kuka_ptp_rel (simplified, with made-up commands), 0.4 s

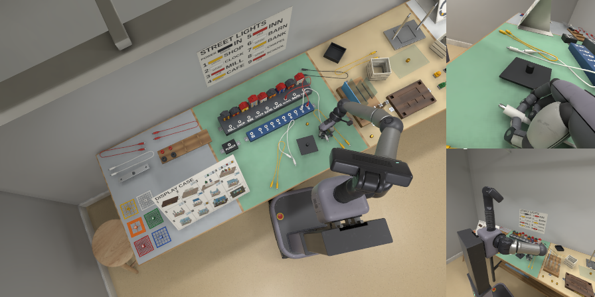R joints 77 41 59 69 -31 -69 -76, 386 -140 2, -59 1 -81, 2 100 0, 0, tips 15 29 90, 16 46 91, 5 36 58, -8 34 51. Torso joints 823. Base. Camera -34 352 1687, 28 3 -96, -21 -97 -9

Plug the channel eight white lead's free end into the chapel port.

PTP_REL {A1 3.82, A2 2.33, A3 -0.47, A4 4.56, A5 -0.47, A6 -0.32, A7 2.78}
SET_thumb({thumb_x -2.5, thumb_y -10.5, thumb_z 8.0})
SET_index({index_x -2.5, index_y 9.5, index_z 8.9})
SET_middle({middle_x 0.1, middle_y 0.1, middle_z -2.9})
SET_ring({ring_x 0.2, ring_y -0.1, ring_z -2.5})
